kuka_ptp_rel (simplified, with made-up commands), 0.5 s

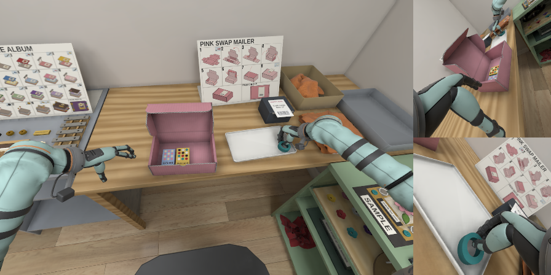R joints 23 63 -21 92 76 -57 19, 521 -399 797, 0 0 -100, 97 25 0, 3, tips 13 30 105, 18 47 105, 3 45 106. L joints 16 42 -3 126 89 -91 14, 428 210 893, 9 -10 -99, -65 75 -14, 81, tips 12 13 102, 17 -90 104, 4 -92 104. Torso joints 231. Base. Head -8 43. Camera 146 -12 1350, 62 -10 -78, -14 -99 2

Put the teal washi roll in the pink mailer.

R: PTP_REL {A1 0.65, A2 2.53, A3 0.75, A4 2.46, A5 2.44, A6 -2.26, A7 1.99}
R: GRIP(0.0)
R: SET_thumb({thumb_x -0.5, thumb_y 2.7, thumb_z -0.7})
R: SET_index({index_x -0.5, index_y -3.7, index_z -0.7})
R: SET_middle({middle_x 0.0, middle_y -1.0, middle_z -0.6})
L: GRIP(80.1)
